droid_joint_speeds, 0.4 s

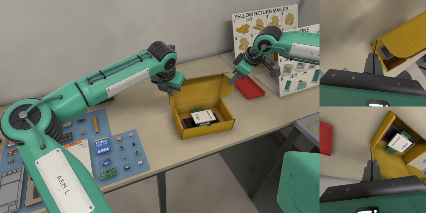R joints 123 35 -115 90 -65 66 3, 673 -149 178, 25 24 -94, -71 70 -1, 2. L joints 114 34 -100 96 101 -74 27, 649 106 177, 29 -19 -94, -57 -82 -1, 2. Torso joints 453. Base. Camera 63 209 687, 71 -7 -70, -13 -99 -3

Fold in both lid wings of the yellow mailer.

[0.18, -0.14, -0.19, 0.17, -0.20, -0.09, 1.14, 1.00, 0.11, -0.17, -0.11, 0.05, -0.16, -0.10, 1.06, 1.00, 0.001, 0.000, 0.000, 0.000]
